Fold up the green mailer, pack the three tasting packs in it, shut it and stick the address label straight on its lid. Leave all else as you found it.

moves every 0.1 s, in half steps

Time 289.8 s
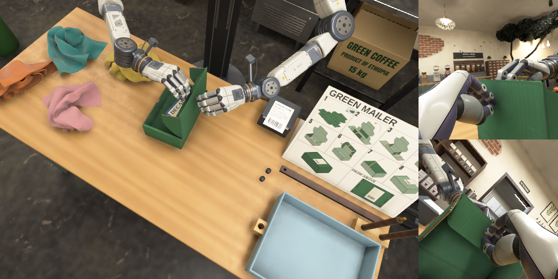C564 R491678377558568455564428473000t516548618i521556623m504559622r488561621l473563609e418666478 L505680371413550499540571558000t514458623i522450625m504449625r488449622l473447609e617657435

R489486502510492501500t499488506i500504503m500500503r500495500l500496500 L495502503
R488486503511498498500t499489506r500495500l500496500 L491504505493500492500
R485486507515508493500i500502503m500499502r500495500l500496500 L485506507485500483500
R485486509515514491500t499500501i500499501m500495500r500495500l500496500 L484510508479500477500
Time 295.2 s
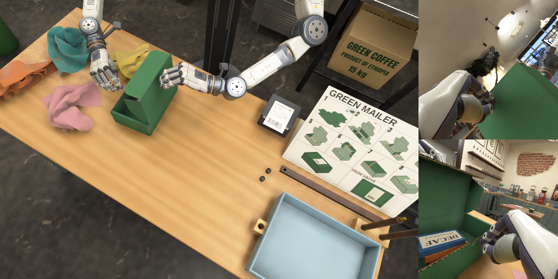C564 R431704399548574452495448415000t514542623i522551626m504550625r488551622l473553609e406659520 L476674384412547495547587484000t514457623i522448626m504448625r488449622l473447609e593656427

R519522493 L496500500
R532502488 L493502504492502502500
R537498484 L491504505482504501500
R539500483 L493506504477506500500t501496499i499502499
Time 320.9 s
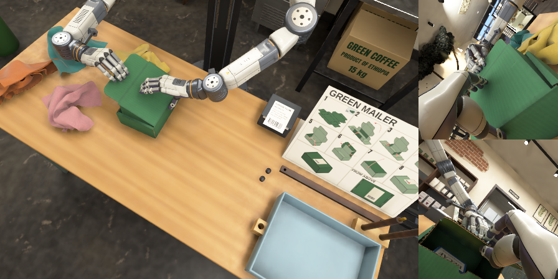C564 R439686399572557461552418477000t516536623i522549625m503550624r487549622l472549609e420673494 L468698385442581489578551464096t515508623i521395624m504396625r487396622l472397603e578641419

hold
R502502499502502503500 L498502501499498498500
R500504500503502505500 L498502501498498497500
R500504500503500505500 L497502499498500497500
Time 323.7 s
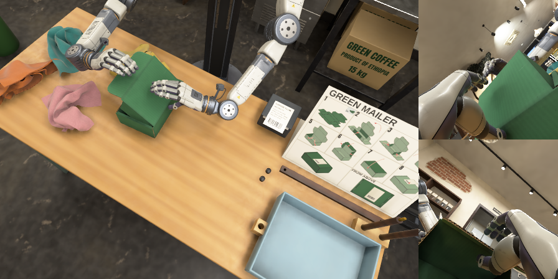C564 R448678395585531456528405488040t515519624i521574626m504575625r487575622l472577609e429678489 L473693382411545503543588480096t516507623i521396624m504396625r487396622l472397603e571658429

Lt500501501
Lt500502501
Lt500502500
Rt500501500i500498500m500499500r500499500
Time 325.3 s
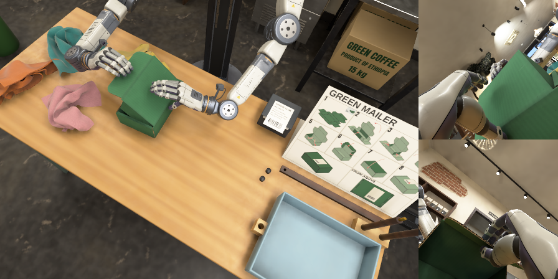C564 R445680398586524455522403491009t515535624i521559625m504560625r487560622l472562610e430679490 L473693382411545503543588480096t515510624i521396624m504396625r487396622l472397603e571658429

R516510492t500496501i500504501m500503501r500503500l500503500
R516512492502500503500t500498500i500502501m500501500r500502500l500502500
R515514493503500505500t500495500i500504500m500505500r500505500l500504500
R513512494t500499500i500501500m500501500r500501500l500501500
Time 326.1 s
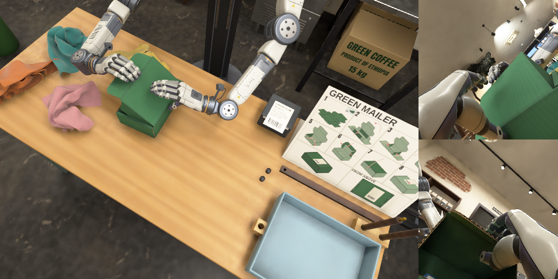C564 R450684395584531456528405487025t515527624i521568626m504567626r487567622l473569610e432680489 L473693382411545503543588480096t515510624i521396624m504396625r487396622l472397603e571658429

R500504500509500518500t500495500i500503500m500505500r500504500l500505500 L496500500497500495500
R490506503511500526500t500499500i500499500m500501500r501500500l500500499e465484519 L492502502493500485500
R484512508512500528500e460480519 L490502506490500480500
R480518510512500528500t500502500i500498500m500498500r500498500l500499500 L490502506489500478500
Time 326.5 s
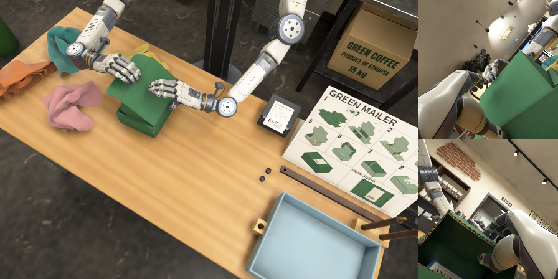C564 R449686396579545458541411482031t515524624i521570626m504570626r488570622l473572609e426677492 L472693383414551502549584477096t515510624i521396624m504396625r487396622l472397603e575656427

R482524509509500523500t501504499i500498499m500499499r500498500l500498500 L489504504491500477500
R482528509509500518500t501509499i500495499m500497499r500494500l500494500 L490504503490500476500
R484530508506500513500t501515496i500491498m500495498l500495500 L490506506491500477500
R487532506t502521493i500486496m500493497r500496499 L490504503489500478500
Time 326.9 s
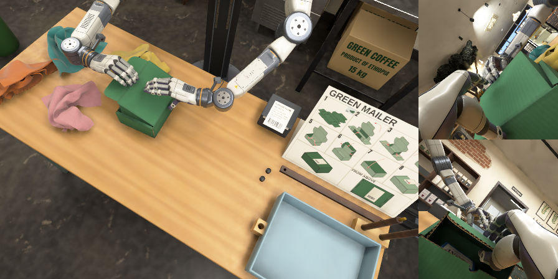C564 R445692398571560462555420476020t515532623i521567625m504568625r488566622l473566609e422675494 L470695384425566497563572471096t515510624i521396624m504396625r487396622l472397603e578652424

R492524502502500503500i499486496m500493498r500494498 L493504504492500484500
R498512501t500507498i499487496m500493498r500497499l500498500
R500504500t499500501m500498500r500499500l500497500 L500502500499500498500
Rt499498502i500495499l500497500
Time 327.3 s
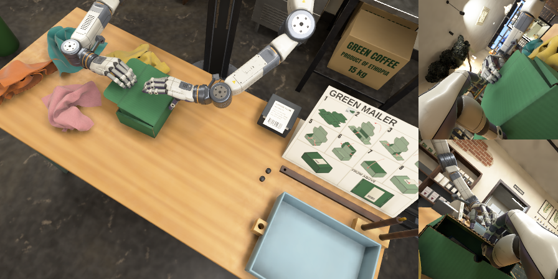C564 R444696398570561463556421475004t516542620i520560624m504561623r488561621l473564609e422675494 L470696384430571494569566469096t515510624i521396624m504396625r487396622l472397603e579649423

Rt499496502i500498500m500501501l500497500
Rt499495502i500500501
Rt499494502m500501501l500498500 L500498496507496503500
Rm500501501r500501500 L503494489519488507500
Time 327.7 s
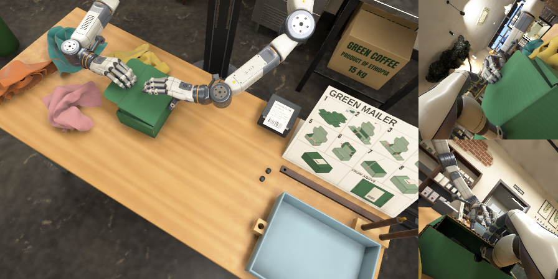C564 R444696398570561463556421475010t515536623i521561625m504562624r488562621l473561609e422675494 L470696384429570495568567470096t515510624i521396624m504396625r487396622l472397603e579650423

R499490498498500497500t500497501l500499500 L504494484526482512500
R495476496496500489500i501500500 L506496482527480514500
R493468497492502484500i501500500 L506498482527480514500
R495472499492502484500t500501500i499500500l500501500 L506496482528480511500
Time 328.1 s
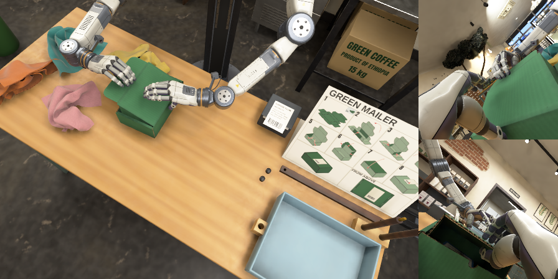C564 R443691398574555460550417477014t514534624i521562625m504563625r488562621l473560609e423675493 L470694380424564498564576493096t515510624i521396624m504396625r487396622l472397603e581654425

R497476502492500484500t500500499i499500500l500502500 L506496482528480511500
R497476502491500482500t500501500i499499500m500498500r500499500l500501500 L506498482527478514500
R498476501491500482500m500499500r500499500 L507500484527478514500
R500478500492500484500r500501500 L510502485526480512500
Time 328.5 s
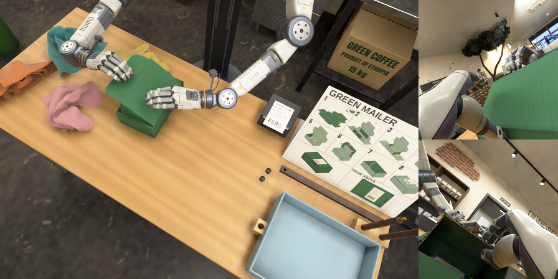C564 R443686398579545458541411482013t514534623i520562625m504562625r488562621l473562609e426677492 L471694377419559498558580516096t515510624i521396624m504396625r487396622l472397603e583659429

R500478500492500484500r500501500 L510502485526480512500
R502480499493498481500t500499500l500503500 L510502485527480514500
R502478499493500481500t500498500i501501500l500504500 L510504485527480514500
R502478499492500484500t500497500m500501500e509504495 L510504485527480514500
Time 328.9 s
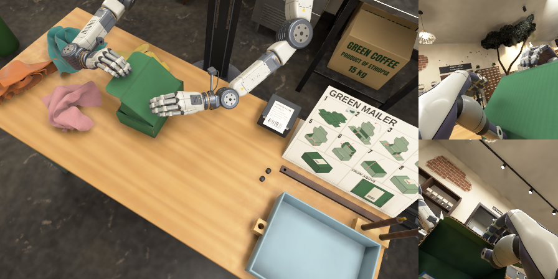C564 R443680398584530455527405488013t514534624i520561625m504562625r488563621l473564609e429678490 L473694373414550497545579542096t515510624i521396624m504396625r487396622l472397603e584664433

R502484499494500487500 L511506487528480511500
R500492500i500501500 L512506488528480511500
R500498500499500498500 L508506490520486509500
L504502495509492506500
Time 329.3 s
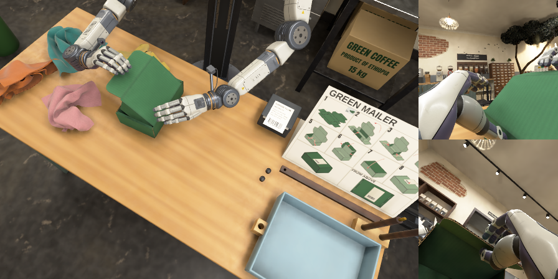C564 R443678398586524455522403490016t514531624i521563625m504563625r488563621l473566609e429679490 L475695371410544495532572561096t515510624i521396624m504396625r487396622l472397603e585669437

L499500498501498502500
R500500500
Rt501499501m500500501r500500501l499499500
R495502503t501501500i500499500r500499501l499498500
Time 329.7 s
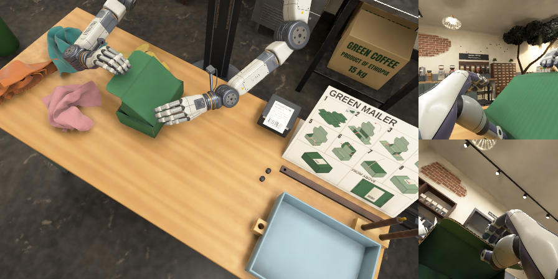C564 R443678398586524455522403490017t515531624i521563625m504563625r488563621l473565609e429679490 L475695371410544494531572562096t515510624i521396624m504396625r487396622l472397603e585669438

R485504507500498500500t501509498i500495499m500498500r500496500l500496500
R483504506t500504500i500496500m500494500r500495500l500495500
Ri500496501r500495500l500495500 L500500500
Rt500500502i500497501m500495500r500495500l500495500
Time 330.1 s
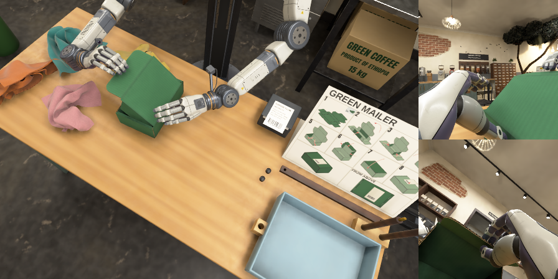C564 R440679399586524455522403490008t515536624i521559625m504558626r488558622l472560609e428678489 L475695371410544494531572562096t515510624i521396624m504396625r487396622l472397603e585669438

Rt500502501i500495500m500494500r500495500l500495500
Rt500504500i500493500m500494500r500495500l500495500
Rt500506500m500495500r500496500l500496500
Rt500503499i500497499m500499499r500495500l500495500
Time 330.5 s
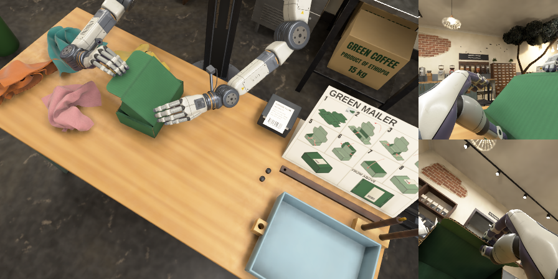C564 R441679399586524455522403491001t515537625i521553626m504553626r488552622l472554609e428678489 L475694371410544494531572562096t515510624i521396624m504396625r487396622l472397603e585669438

Rt501516494i499492496m501496497r500495500l500495500
Rt503529486i499487493m501493495r500496498
Rt505536481i499485492m501491496r501494497
R504498500i499484491m500492496
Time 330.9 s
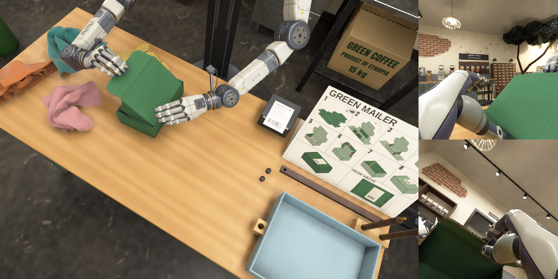C564 R441679399586524455522403491000t515539624i520551625m504551624r487551622l472550609e428678489 L475695371410544494531572562096t515510624i521396624m504396625r487396622l472397603e585669438

R510492497499500498500t505535482i499482491m501491496l501498499
R516490492499500494500
R522488489497500488500m501491496
R529488487497500488500i498483492l500499500
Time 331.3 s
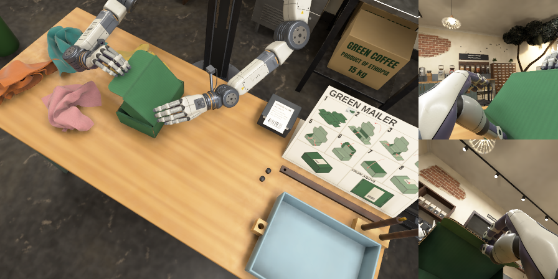C564 R443677398587521455519402492000t516539624i521551625m505551625r487550622l473549609e431679488 L475694371410544494531572562096t515510624i521396624m504396625r487396622l472397603e585669438

R535488484496500489500
R537490484497500490500
R539492483499500491500
R541494482499498491500
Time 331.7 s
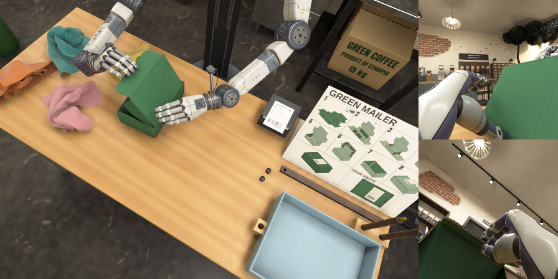C564 R450674395588512454512401496000t516539624i523551625m504551625r487550622l473548609e436682486 L475694371410544494531572562096t514510623i521396624m504396625r487396622l472397603e585669437

R541498482498498492500e523506488
R541502482498500492500e522506489
R537504484499500494500
R534504487
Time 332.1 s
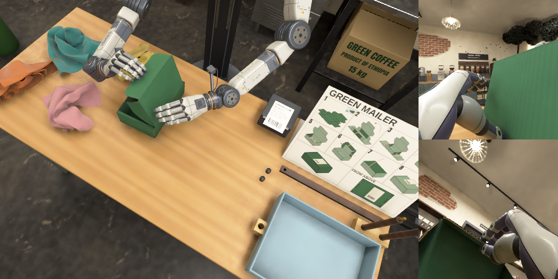C564 R458672391588505454505400499000t516539624i523551625m504551625r487550622l473548609e441683484 L476694371410544494531572562096t513511623i521396624m504396625r487396622l472397603e585669437

R529506490 Lt503499501
R521506492503498501500
hold
Lt504499501
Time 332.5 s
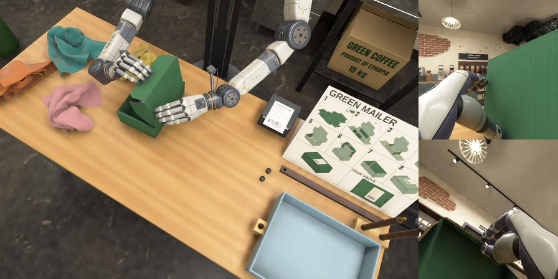C564 R462671389589503454504400500000t516539624i523551625m504552625r487550622l473548609e443683482 L476694371410544494531572562096t514510623i521396624m504396625r487396622l472397603e585669437

R503510501
Rr501493497
hold
Rt503533483m501491496
R504512502505500504500t501517494i498492497m500496499r501497498
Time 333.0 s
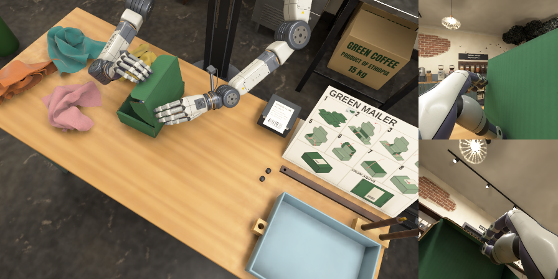C564 R462672389589503454504400500000t516539624i523551625m504552625r487550622l473548609e443683482 L476695371410544494531572562096t515510624i521396624m504396625r487396622l472397603e585669437

R503520505505502509500t500499500i500501500m500501500r501500500
R504524507507502512500t500498500i500502500m500502500r500502500l500503500 Lt504499501
R503522505507500512500i501502500r500502500l500504500
R499516503506498510500i500500499l500502500
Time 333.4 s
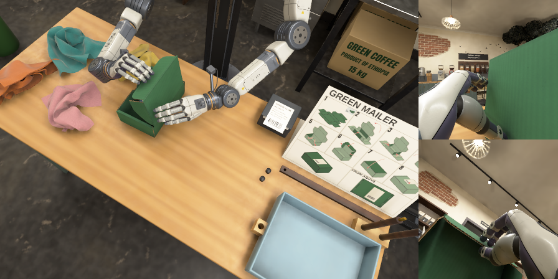C564 R462675390587509452509400497008t516533625i524556626m504556626r487553622l473550609e442684485 L475695371410544494531572562096t516511623i521396624m504396625r487396622l472397603e585669437

R497514502506498510500t500502499m500499499l500501500
R491516505507500512500t500490499i500513500m500507498r501512499l499518500 L497498502495504499500t502498501
R482520509507500515500i499511499m500511499r500512500l499513501 L492496507484510493500t501498501
R473524514507500515500t499490498i498513498m501512498r500512500l500514500 L490494511478516490500
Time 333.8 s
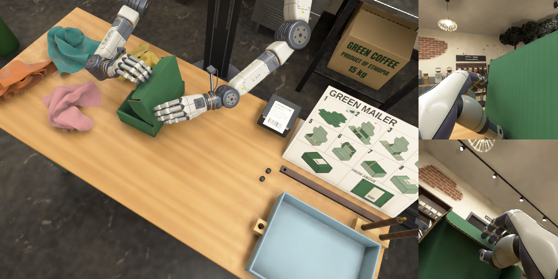C564 R461677391587516453515401493019t516529625i524563626m504562625r488559622l472560609e439683487 L475694371411545495533574559096t516511624i521396624m504396625r487396622l472397603e585668436

R467524515507500515500t499494500i497509499m501513499r500510500l500509500 L488494512476518487500
R467524515507500515500t500498500i498507499m501510499r500508500l501509500 L488496512476518487500
R471522513506500513500i498504500 L489496513477518488500t500499501
R474522511507500512500i498500500m500498501r500502500 L490498515477518488500
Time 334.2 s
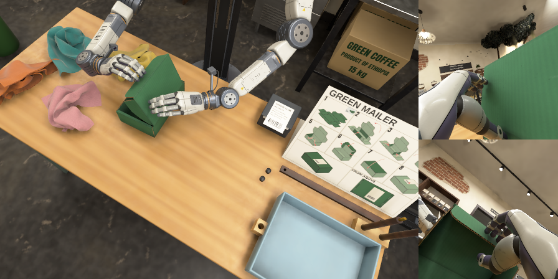C564 R454683394584528454526404489041t515521624i521577624m505578624r487572622l473573610e434681489 L473693374415553498548579537096t516510624i521396624m504396625r487396622l472397603e584663431

R476522507508500514500m499495501 L491498512477518488500
R479522508507500515500i499496500m499494501 L491500512477516488500
R481522507507500515500i501497501m499495501 L492502514475516489500
R485522507507500515500i501497501m500496501e476488510 L492502514475518489500
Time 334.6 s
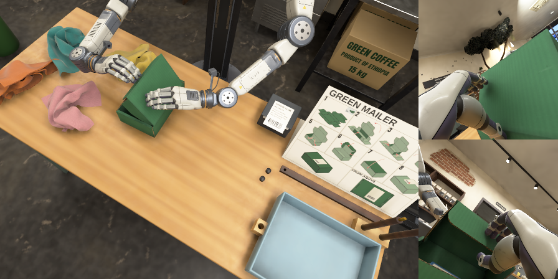C564 R449687396582537456534407485037t515522624i520574625m504574625r488573622l473574610e430679491 L471693377419558498557580519096t515509623i521396624m504396625r487396622l472397603e583658428

R487520506507500515500i501500500 L493502516477518488500
R487520506507500515500t500503500i501498500m500499500 L492502514477518488500
R489520504507500515500t499500500r500499500 L493502516476518487500t501500501
R490520503507500515500t500502500m500499499l500499500 L493504516476518487500
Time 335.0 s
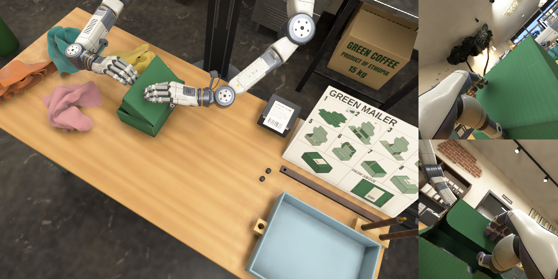C564 R445692398577549458544413480034t515523624i521573625m504571626r488573622l473574610e426677493 L470694380425566497566575493096t515510624i521396624m504396625r487396622l472397603e581653425

R490520503508500516500t500500501i500499500r500498500l499500500 L495504515477518488500t501500500
R492520502508500516500t500502500i500499500m500499500l500499500 L496506516477518488500
R495520503508500516500t500507499i500496500m500498500 L498506515477518488500
R497514502504500511500t500500499i500499500m500500501 L497504511483514491500
